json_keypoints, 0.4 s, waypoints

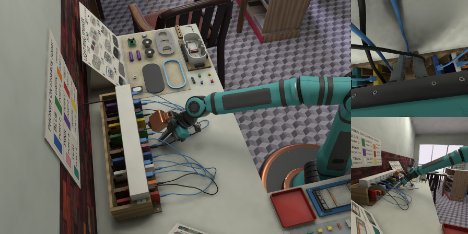R 699 -340 874, 72 -1 -69, 1 100 0, 18. Camera 889 310 1964, -21 -55 -81, -92 39 -3
{"arm": {"points": [612.9, -339.0, 957.6, 698.9, -359.4, 874.3, 699.5, -321.4, 874.2]}}

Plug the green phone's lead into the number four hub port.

{"arm": {"points": [612.9, -339.1, 964.9, 699.1, -359.5, 881.8, 699.6, -321.5, 881.7]}}
